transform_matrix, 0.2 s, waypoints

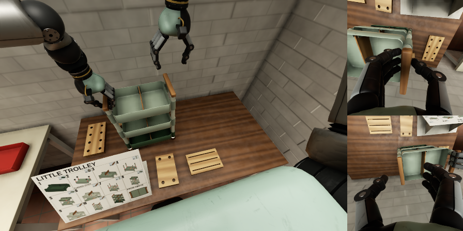R 545 -134 586, 1 11 -99, 1 99 11, 79, tips 0 -49 145, 23 48 147, 0 48 147, -23 48 147. L 570 141 426, 5 -8 -100, 0 100 -8, 21, tips 0 22 144, 23 -16 147, 0 -16 147, -23 -16 147. Base. Camera 128 -21 831, 59 -17 -79, -28 -96 0
right matrix: -1.000 0.006 0.014 0.545 0.007 0.994 0.106 -0.134 -0.013 0.106 -0.994 0.586; gripper: 0.079; thumb: 0.000 -0.049 0.145; index: 0.023 0.048 0.147; middle: 0.000 0.048 0.147; ring: -0.023 0.048 0.147
left matrix: -0.999 0.000 0.051 0.570 -0.004 0.997 -0.083 0.141 -0.051 -0.083 -0.995 0.426; gripper: 0.021; thumb: 0.000 0.022 0.144; index: 0.023 -0.016 0.147; middle: 0.000 -0.016 0.147; ring: -0.023 -0.016 0.147
base: 0.000 0.000 0.000

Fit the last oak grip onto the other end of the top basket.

right matrix: -1.000 0.007 0.010 0.535 0.008 0.994 0.104 -0.132 -0.009 0.105 -0.994 0.614; gripper: 0.090; thumb: 0.000 -0.055 0.145; index: 0.023 0.053 0.147; middle: 0.000 0.053 0.147; ring: -0.023 0.053 0.147
left matrix: -0.999 0.000 0.052 0.570 -0.004 0.997 -0.083 0.141 -0.052 -0.084 -0.995 0.427; gripper: 0.038; thumb: 0.000 0.032 0.145; index: 0.023 -0.027 0.147; middle: 0.000 -0.027 0.147; ring: -0.023 -0.027 0.147
